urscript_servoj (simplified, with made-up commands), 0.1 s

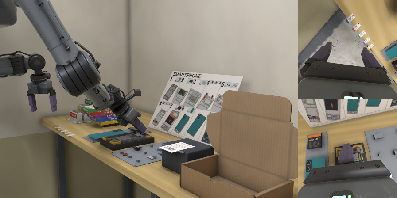R joints 21 26 -64 86 19 -53 -128, 545 -122 868, 71 -2 -71, -3 -100 0, 0. L joints -32 1 1 131 -12 -92 -131, 273 243 928, 12 3 -99, 59 -81 5, 94. Torso joints 572. Base. Camera -178 -1126 1180, 60 79 -15, 80 -60 0
right: servoj([0.3608, 0.4526, -1.1099, 1.5062, 0.3333, -0.9165, -2.2317])
right: rq_move(255)
left: servoj([-0.5570, 0.0224, 0.0129, 2.2846, -0.2119, -1.6053, -2.2942])
left: rq_move(0)
set_torso([0.572])
set_base([0.000, 0.000, 0.0000])

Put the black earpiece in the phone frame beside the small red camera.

right: servoj([0.3591, 0.4632, -1.1065, 1.5253, 0.3307, -0.9260, -2.2321])
right: rq_move(146)
left: servoj([-0.5567, 0.0250, 0.0105, 2.2846, -0.2119, -1.6055, -2.2908])
set_base([0.000, 0.000, 0.0001])
